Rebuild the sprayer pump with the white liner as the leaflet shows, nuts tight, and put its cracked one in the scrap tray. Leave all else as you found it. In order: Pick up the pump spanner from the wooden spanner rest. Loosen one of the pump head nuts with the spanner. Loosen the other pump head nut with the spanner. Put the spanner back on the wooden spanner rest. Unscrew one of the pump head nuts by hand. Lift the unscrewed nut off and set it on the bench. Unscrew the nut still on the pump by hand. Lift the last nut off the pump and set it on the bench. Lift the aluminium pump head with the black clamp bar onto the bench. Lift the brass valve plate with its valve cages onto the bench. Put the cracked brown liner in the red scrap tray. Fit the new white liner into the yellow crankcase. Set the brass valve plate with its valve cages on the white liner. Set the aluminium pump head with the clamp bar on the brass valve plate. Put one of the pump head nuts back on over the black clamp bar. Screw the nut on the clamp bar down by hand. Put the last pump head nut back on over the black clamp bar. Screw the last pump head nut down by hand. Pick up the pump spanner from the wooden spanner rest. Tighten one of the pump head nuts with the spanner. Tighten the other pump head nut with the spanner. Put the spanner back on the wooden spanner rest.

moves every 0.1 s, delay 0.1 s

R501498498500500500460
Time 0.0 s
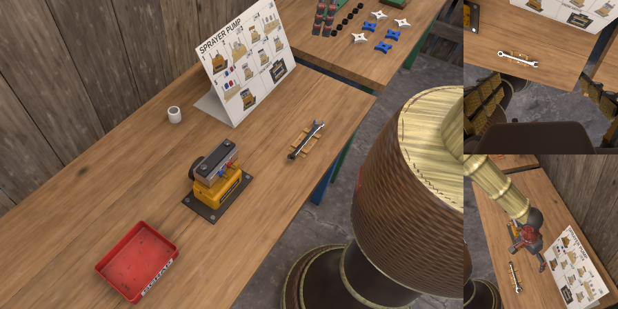C553 R558633460500600500529500596132e588486397

R501504496500498500460
R501512493500494500460
R500526488500488500500
R500538484500481500460
R500550479500477500460
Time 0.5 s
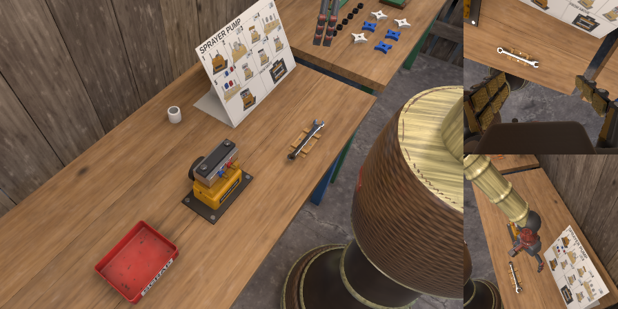C553 R558640458501600499518501598116e586488399

R501556476500474501460
R501558475501473501460
R501558475501472501460
R501559475501472500460
R501559475500473500460
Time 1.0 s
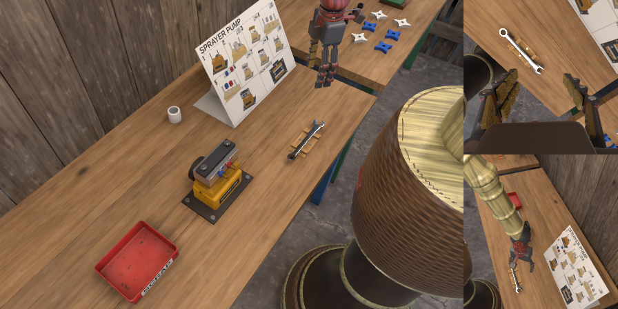C553 R558669447500600499472501596078e578502409

R501559475500473500460
R500558476500472501500
R501555477501473501500
R501550479501476501500
R500540482501481501500
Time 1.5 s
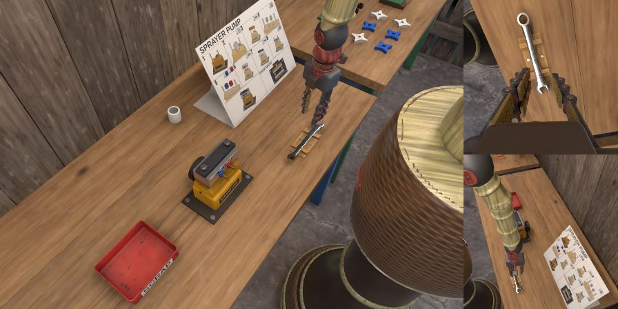C553 R558698436501600499431501573034e569524419

R500528487500487501500
R500514493500493501500
R501504496500497500500
R501499498
Re492500512
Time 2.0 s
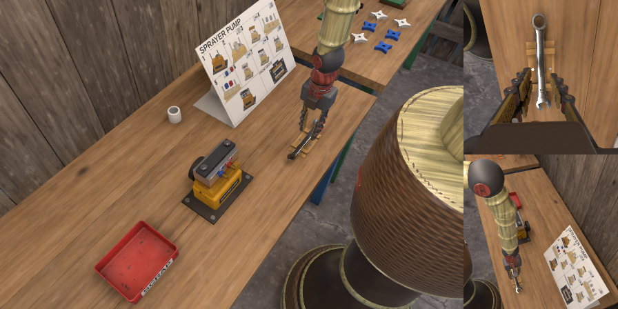C553 R558709431501600499420501560034e564536423

Re492500512
Re492500512
Re492500512
R501497499
Re492499511
Re492499512
Re492500512
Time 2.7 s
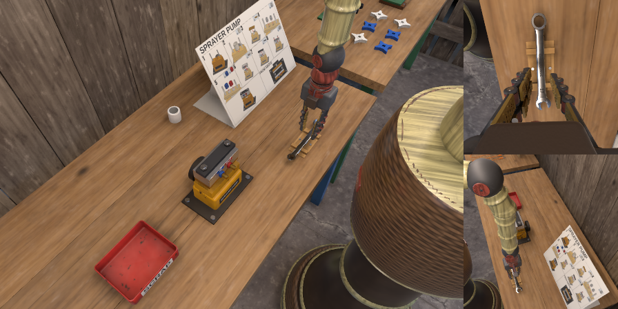C553 R558709431500600499420501560034e564535423

Re492500512
Re492500512
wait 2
R500507499
R500515499
R501520499
R500518500
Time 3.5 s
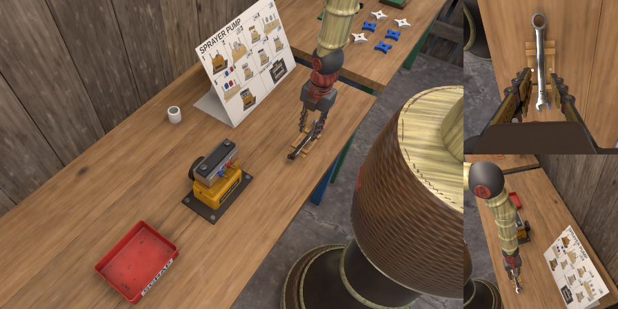C553 R558712431501600499420501560034e563539423

R501516499
R501512499
R501506499
R500501499
Re492500509
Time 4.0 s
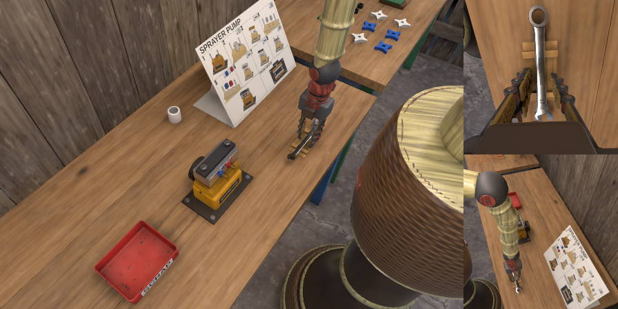C553 R558720431501600499420501560034e563546425

R500498499501500500466
hold
hold
R501499499500500500500
hold
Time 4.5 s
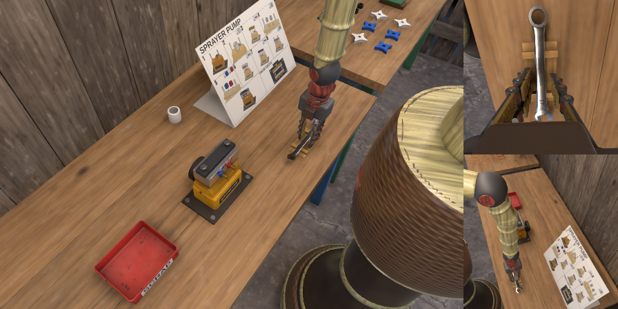C553 R558720431500600500420500560027e563546424

hold
R500498499
hold
hold
hold
